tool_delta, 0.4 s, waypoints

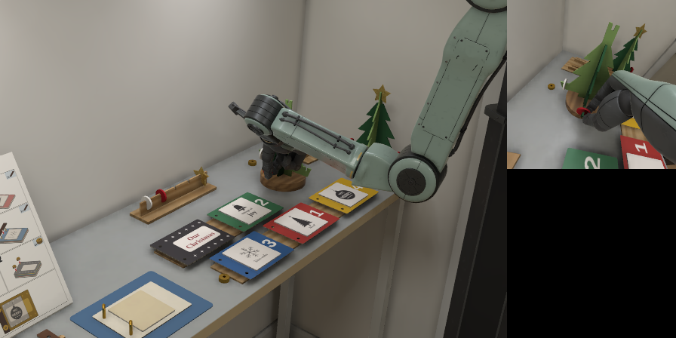R 94 803 1625, -17 95 26, 74 -5 67, 0, tips 19 40 149, 22 62 150, 8 52 81, -13 48 72. Camera 862, 2 44 90, 100 -5 0

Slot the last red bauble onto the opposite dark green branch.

R500500500500500500511t500493499i498513500m500500506r500500506
